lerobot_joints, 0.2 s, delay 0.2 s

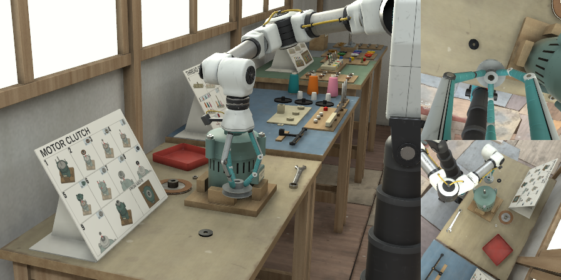R joints 78 28 -97 102 -104 80 5, 419 -15 126, -1 0 -100, -32 -95 1, 28, tips 0 -20 199, 17 11 199, -18 10 200. Torso joints 404. Base. Camera 59 1417 696, 28 -91 -29, -96 -29 1
{"j1.pos": 77.9, "j2.pos": 28.5, "j3.pos": -97.4, "j4.pos": 102.3, "j5.pos": -103.9, "j6.pos": 79.8, "j7.pos": 4.7, "grip.pos": 16, "thumb_x.pos": 0.0, "thumb_y.pos": -19.6, "thumb_z.pos": 198.8, "index_x.pos": 17.5, "index_y.pos": 10.5, "index_z.pos": 199.2, "middle_x.pos": -18.0, "middle_y.pos": 10.1, "middle_z.pos": 199.6, "t1.pos": 404.3, "forward.pos": 0.0, "left.pos": 0.0, "turn_left.pos": 0.0}

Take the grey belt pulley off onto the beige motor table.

{"j1.pos": 72.3, "j2.pos": 26.7, "j3.pos": -100.5, "j4.pos": 97.5, "j5.pos": -109.7, "j6.pos": 74.2, "j7.pos": 0.7, "grip.pos": 7, "thumb_x.pos": 0.0, "thumb_y.pos": -7.0, "thumb_z.pos": 195.3, "index_x.pos": 0.7, "index_y.pos": 1.0, "index_z.pos": 193.3, "middle_x.pos": 1.0, "middle_y.pos": -0.9, "middle_z.pos": 192.7, "t1.pos": 404.4, "forward.pos": 0.0, "left.pos": 0.0, "turn_left.pos": 0.0}
